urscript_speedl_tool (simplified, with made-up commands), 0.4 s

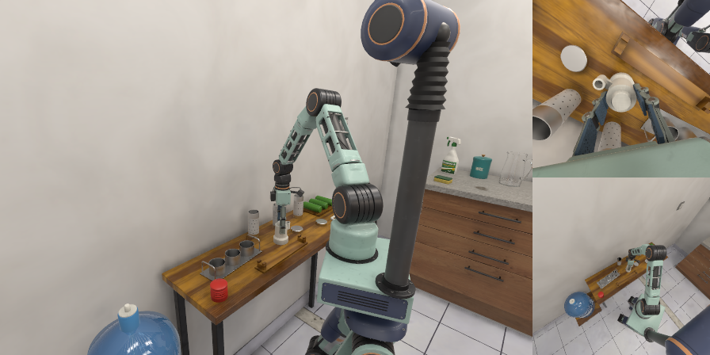R 73 607 1193, 0 100 0, 11 0 -99, 54. Base. Camera 684, 0 30 95, 100 -1 0

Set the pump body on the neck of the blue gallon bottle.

speedl(in_tool([-0.003, 0.005, -0.093, 0.00, 0.00, -0.11]), a=5)
rq_move(171)
set_base([0.000, 0.000, 0.000])
